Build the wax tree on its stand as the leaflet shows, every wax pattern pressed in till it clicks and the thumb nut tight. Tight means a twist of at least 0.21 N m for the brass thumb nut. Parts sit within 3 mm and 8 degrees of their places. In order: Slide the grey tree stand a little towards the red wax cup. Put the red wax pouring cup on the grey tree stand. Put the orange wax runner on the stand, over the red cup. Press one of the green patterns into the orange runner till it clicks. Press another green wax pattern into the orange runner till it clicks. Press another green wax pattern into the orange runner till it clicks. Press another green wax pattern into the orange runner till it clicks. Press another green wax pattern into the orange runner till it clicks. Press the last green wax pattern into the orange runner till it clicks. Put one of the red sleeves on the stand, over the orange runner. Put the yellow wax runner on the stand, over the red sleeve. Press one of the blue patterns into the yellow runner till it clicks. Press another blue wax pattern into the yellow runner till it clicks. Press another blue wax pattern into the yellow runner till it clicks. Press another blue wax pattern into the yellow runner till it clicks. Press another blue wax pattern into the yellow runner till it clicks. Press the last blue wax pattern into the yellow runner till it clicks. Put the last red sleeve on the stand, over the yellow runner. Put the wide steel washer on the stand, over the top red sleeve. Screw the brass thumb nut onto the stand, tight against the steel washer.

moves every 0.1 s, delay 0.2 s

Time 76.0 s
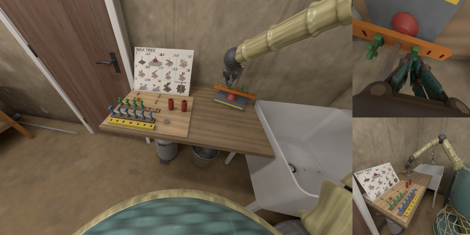C543 R590584430535576554417499555009e615478307

R499499500
R498498499
R496492495
R492484490e503493488
R487478485500499500500
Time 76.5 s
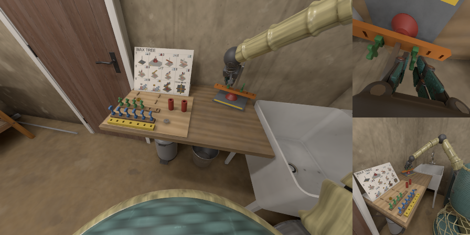C543 R589583429535577553417499555021e614477306

R481479483500498500500
R468485484500497500500e490488490
R456492485500496500500e484489497
R451498486500496500500e478490502
R448501487500496500503e474491505
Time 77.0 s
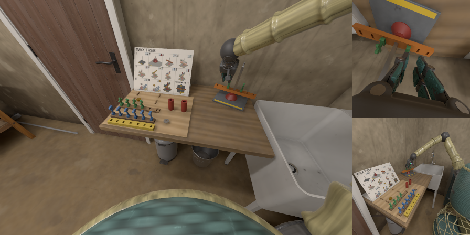C543 R575574421532577555414499551021e611471300

R448502486499496500500e473492506
R448501486500496500500e472492505
R448501486500496500500e471492505
R449501486500496500500e471493505
R449501486500496501500e471494505
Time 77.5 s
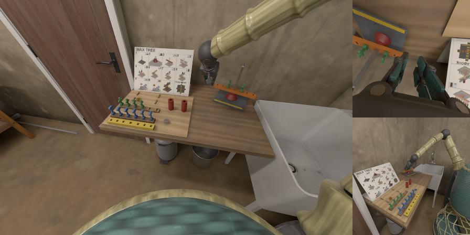C543 R546575413529576558411500545024e595466303

R449502486500496501500e470495505
R448502486500496500500e468496506
R448502486499497500500e467497506
R449502487499497500500e467497505
R449502487500496500500e467498505
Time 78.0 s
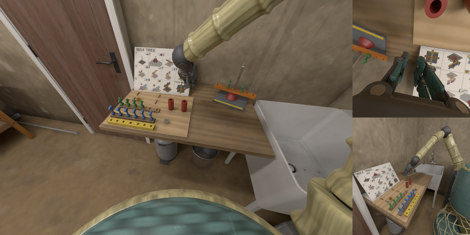C543 R518576405525576559408500539024e577463305

R449503487500496501500e467499505
R449503487500496501500e467501504
R448503487500496500500e466502504
R448504487500496500500e466503505
R448505487500496500500e466504505
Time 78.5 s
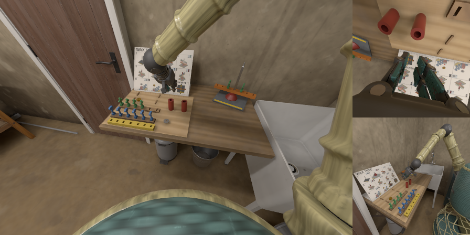C543 R490577397521576561406500533024e558463308

R449506488500495500500e466506504
R449509489500494501500e467507505
R450511490500494501500e467509506
R457513493500494500500e470510507
R465513495501494500500e476510506
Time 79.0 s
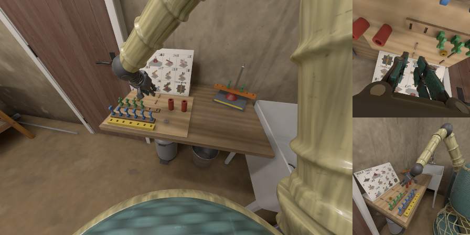C543 R462582391515577562403500524024e538467310

R476510497
R486506498500497501500
R494503499
R499501500
hold
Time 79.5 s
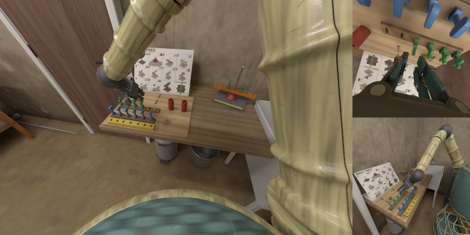C543 R450587389511576564402500517024e530470312

hold
hold
hold
R501500500
hold
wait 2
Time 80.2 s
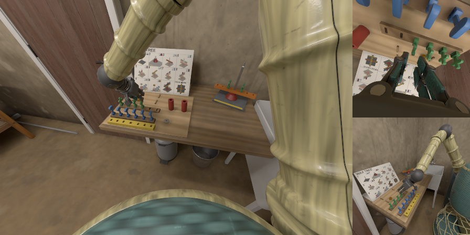C543 R450587389511576564402500517024e530470312

R501509502
R501519505
R501523508e491511511
R501521508e493511512
R502515505500500500500
R501509502
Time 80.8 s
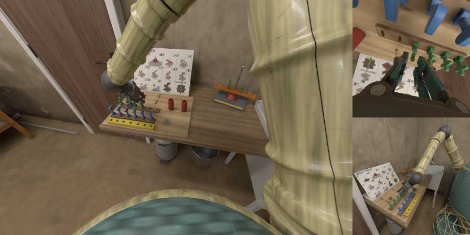C543 R451594392511576564402500517024e527474316

hold
hold
R500499500500500500476
hold
hold
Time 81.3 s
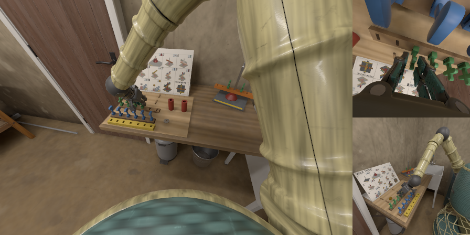C543 R451598393511576564402500517024e526475317

R500500500
hold
R500500500
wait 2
R500491500
R503481500500501500500
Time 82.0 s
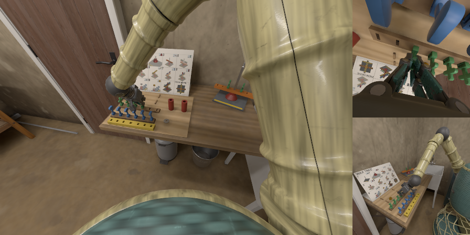C543 R451598393511576564402500517007e526475317

R514473501500502500500e520489493
R527471503500503500500e530486492
R539473504500504500500e536484490
R546477503500504500500e539485489
R549481503500504500500e540487488
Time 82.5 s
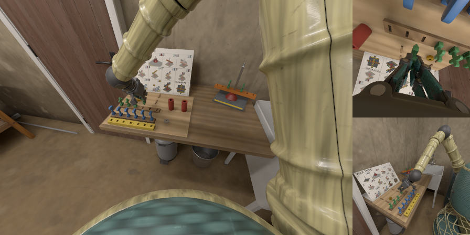C543 R459586394513576563402500521007e538468313

R551484504500504499500e539489489
R552487503500503499500e539490488
R552489502500503500500e539492488
R552490503500503500500e539494487
R552492503499503499500e538496488
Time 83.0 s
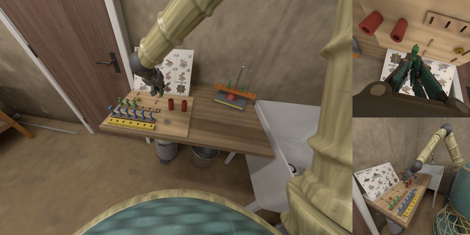C543 R487577396517576563404499527007e561462306

R552494502499503499500e537497488
R552495502500503500500e538498487
R553496502500503500500e538500487
R553497502500503499500e538501487
R553498502500503499500e537502486
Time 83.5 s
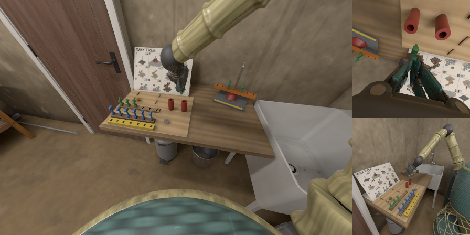C543 R516573397520576561405499531007e583461299

R552498502500503499500e536504485
R552499502e536505485
R553499502500503500500e536506484
R553500502500503500500e535507485
R552500503500503499500e534509485
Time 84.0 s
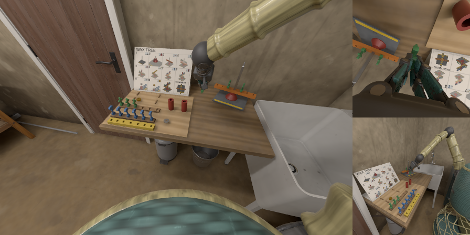C543 R546572399522576560406500535007e605463291

R552500503500503499500e533510485
R552500503501503499500e532510484
R553501503501503500500e531511484
R552502504500503500500e528512485
R552502505500504499500e526512486
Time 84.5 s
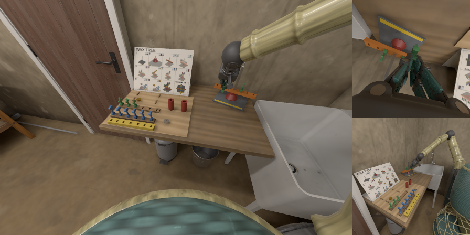C543 R575573401526576559408499540007e624470282

R552502506500505499500e524513488
R551504509500505499500e520512493
R548507513500506499500e515511500
R539510518500507499500
R527512521500507500500
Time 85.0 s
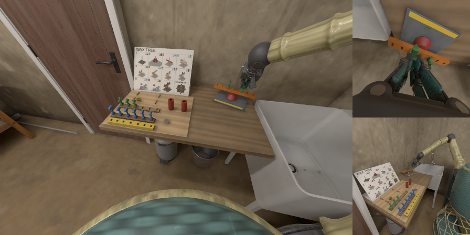C543 R604575405530576557412499547007e637477278

R515509518501506500500
R506506512
R501502505500501499500
hold
hold
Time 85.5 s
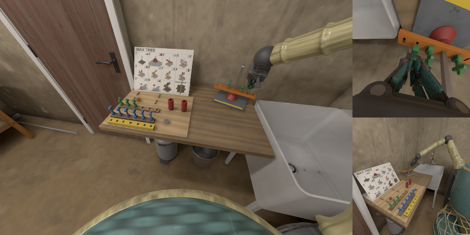C543 R615580414535576554417499555007e635479285

hold
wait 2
R499499500
R498499501
hold
hold
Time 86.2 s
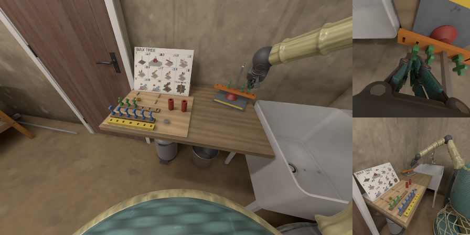C543 R615580414536576554417500555007e635479285

hold
R500502499
R500505499
R500507500e504504503
R500508500
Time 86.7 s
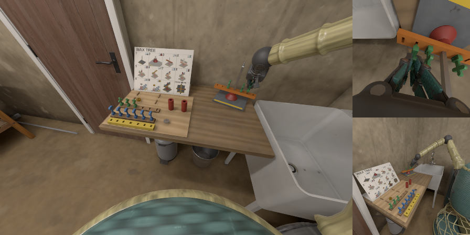C543 R615581414536576554417500555007e635479286

R500509500
R499509500
R499506500
R500504500
R500504500
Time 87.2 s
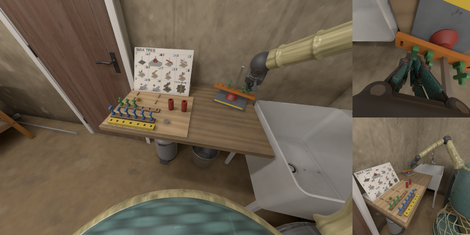C543 R615585414536576554417500555007e636481288

hold
hold
R500501500
R500498501499500500514
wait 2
R499499499
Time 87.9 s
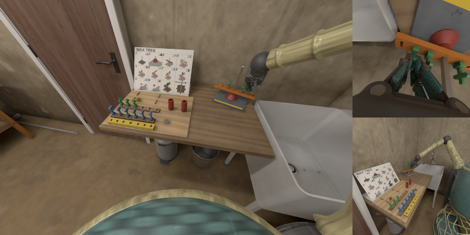C543 R615584414535577554417500555022e635480288

R498497498
R496491494
R491483489
R485479485e499492483
R479479485500498500500e498492485
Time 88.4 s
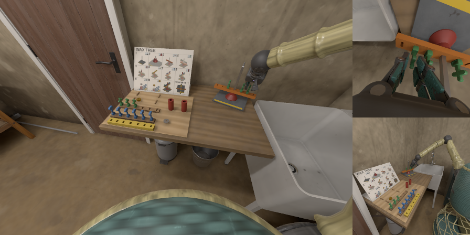C543 R613581411535577554417500555021e635478285

R466487487500497500500e489489494
R452493491500496500500e480486504
R445498493499496500500e475487511
R444500494500496500500e473487514
R445502494500496501500e472489515
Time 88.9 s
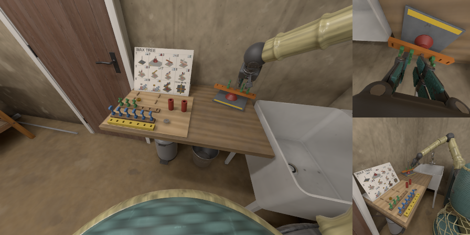C543 R592574405533576556414500550021e627472283

R444501494500496501503e470490515
R444501494500497500500e469490515
R444500494500497500500e467490515
R444501494499497501500e466491515
R445501494500497501500e466492514
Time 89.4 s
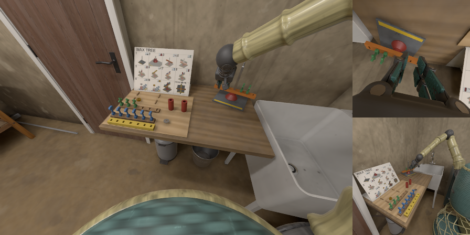C543 R562575401529576558411500545024e609466291

R445501494500497500500e465494514
R444501494500496500500e464495513
R445501495500496501500e464496512
R445501494500497501500e463497513
R444502494500497500500e462498513
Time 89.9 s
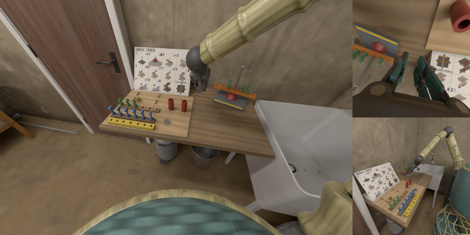C543 R531576398526576559408500540024e589462298

R444502495500497500500e461499512
R445503495499497501500e462501511
R445502495500497501500e463502510
R445502495500497501500e462503510
R445503495500496500500e462504510
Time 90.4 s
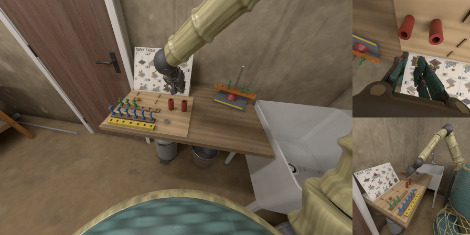C543 R501577394523576560406500535024e566461305

R444503495500496500500e462506509
R445504496500496500500e463508509
R445505496500496501500e463509509
R445506497500495501500e463510509
R445509498500495500500e463513510
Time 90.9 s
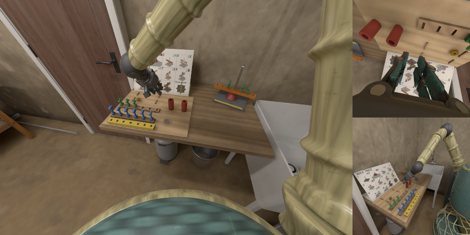C543 R470579391519577561404500529024e545465309

R447511499500495500500e464515510
R453512501500494501500e468515509
R461511502501495501500e474513508
R473509501501496501500
R483506501
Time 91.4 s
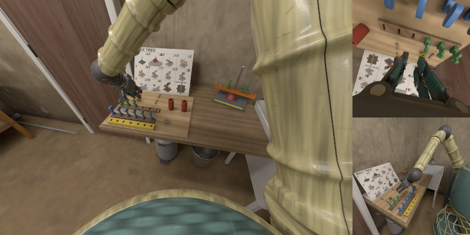C543 R443585391513577563402500520024e526473315

R493503501
R499500500500499500500
R501500500
hold
hold
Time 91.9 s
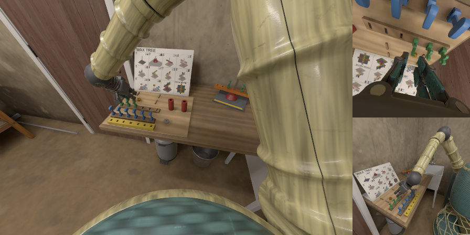C543 R438587391512577563402500518024e522475315

hold
hold
R501500500
R501500500
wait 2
R501509503
R501519506
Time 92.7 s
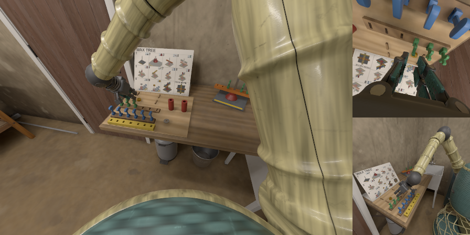C543 R439587391512577563402500518024e523475315

R501523508e495511511
R501520507
R502514505
R501508503
R500504501
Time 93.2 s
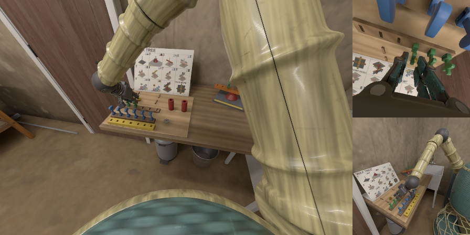C543 R439597394512577563402500518024e519479319

hold
hold
R499499500500500500476
hold
R500500500
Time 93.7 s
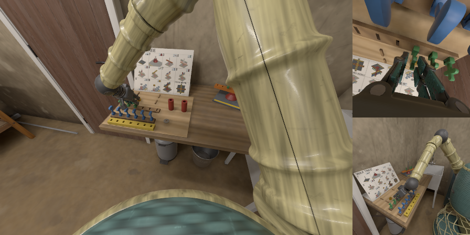C543 R440598395512577563402500518024e519480320

hold
hold
hold
R501491500
R503482501
R514478503500502500500e518491497
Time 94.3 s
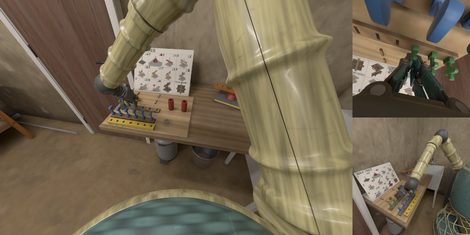C543 R440598395512577563402500518007e519479319

R527481506500504500500e525490498
R540486511500504500500e530489498
R547490513500504500500e533489498
R551492513500505500500e534490498
R552493514500505500500e535491498
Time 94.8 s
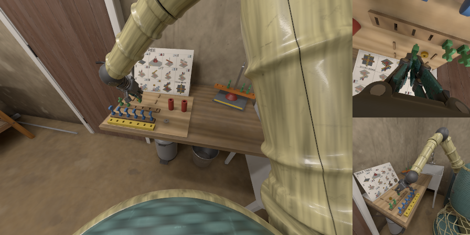C543 R453588399514577563403500522007e533473318

R552493514500504500500e535492498
R551493513500504500500e534493497
R551492513500504499500e535494496
R551492513500503499500e535496496
R551492514500503500500e535497495
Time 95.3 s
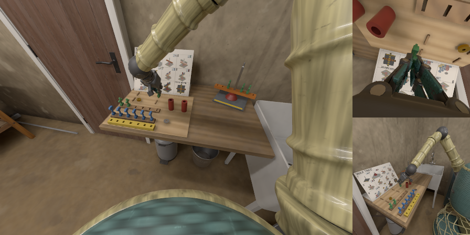C543 R482584407519577562405499530007e553469317

R551493514500504500500e534498495
R552493514e534499495
R551493513500503499500e534499495
R551493513500504500500e533501495
R552494514500504500500e532502494
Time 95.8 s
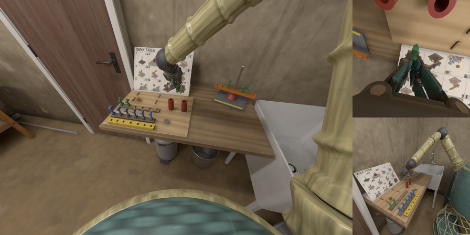C543 R510580415522577560406499535007e573468314

R551495514500503499500e531503494
R551494513500503499500e531504494
R552495513501504500500e530504494
R551496514501504500500e529505495
R550497514500504500500e527507496
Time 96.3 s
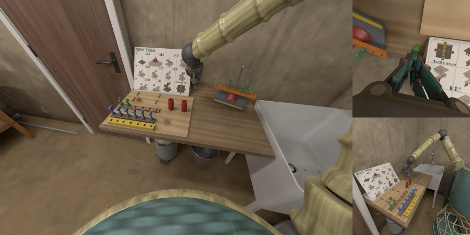C543 R539577423526577559409500541007e591470311

R551498514500505499500e525508496
R552501514500506499500e523509498
R550503514500506500500e521509500
R544506512501505500500e516508501
R537507510501505499500e512508503
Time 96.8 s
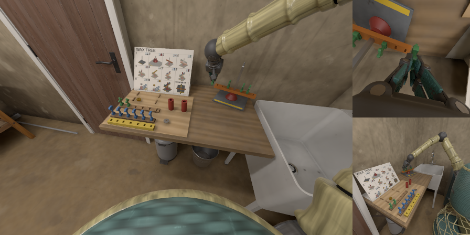C543 R567576431531577556413499549007e606475309

R524506507500504499500
R514504504500503500500
R506501502
hold
hold
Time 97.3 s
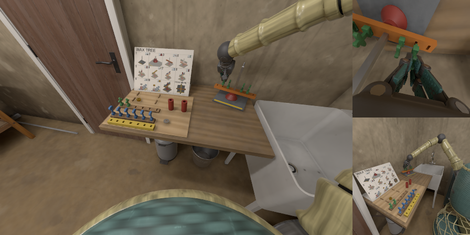C543 R583580435535577554417499555007e610478310

hold
hold
hold
R498499500
hold
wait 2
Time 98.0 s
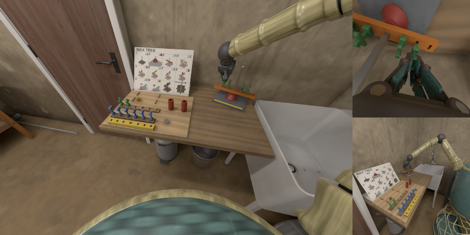C543 R582579435535576554417499555007e609478311

R500502499
R499505499501499500500
R499507500
R500508500
R500509500
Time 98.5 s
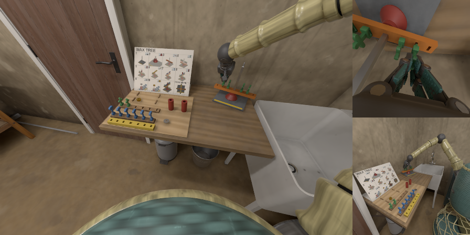C543 R582581435535576555416499555007e609478311

R500509500
R500507500
R500505500
hold
hold
